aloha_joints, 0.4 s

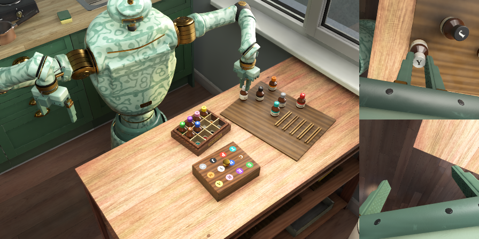R joints 164 78 -114 115 -132 160 -161, 362 -392 329, -1 1 -100, 74 67 0, 110. L joints 113 98 -103 131 122 -107 -6, 346 420 93, -1 0 -100, 96 28 -1, 21. Torso joints 222. Base. Camera 1412 -433 1237, -64 31 -71, 47 88 -4
[1.967, 1.703, -1.790, 2.284, 2.121, -1.875, -0.104, 0.19, 2.867, 1.355, -1.982, 2.008, -2.301, 2.789, -2.802, 1.00, 0.222, 0.000, 0.000, 0.000]

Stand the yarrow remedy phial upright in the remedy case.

[2.004, 1.638, -1.576, 2.283, 2.446, -2.148, 0.115, 0.11, 2.866, 1.355, -1.982, 2.008, -2.301, 2.788, -2.802, 1.00, 0.222, 0.000, 0.000, 0.000]
